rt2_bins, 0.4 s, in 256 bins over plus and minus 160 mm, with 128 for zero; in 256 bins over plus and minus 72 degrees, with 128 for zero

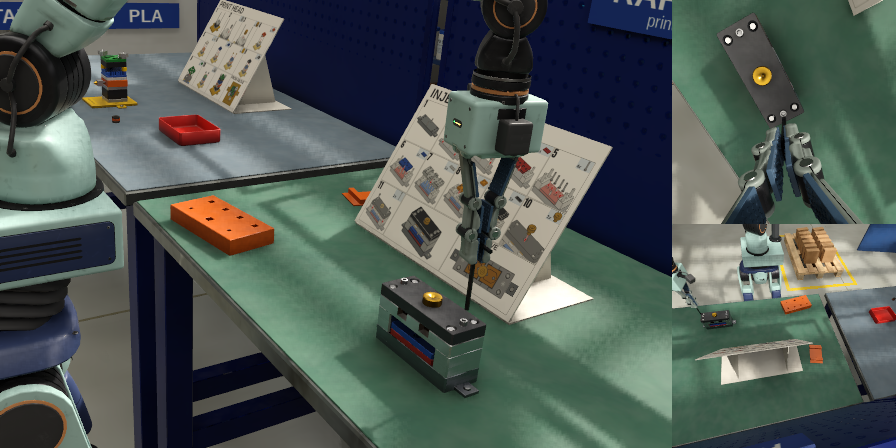R 449 -351 195, 0 -1 -100, 98 -21 1, 4. Base. Camera -150 -927 548, 52 76 -39, 84 -54 8

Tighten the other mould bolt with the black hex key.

0 128 127 124 128 129 139 254 128 128 128
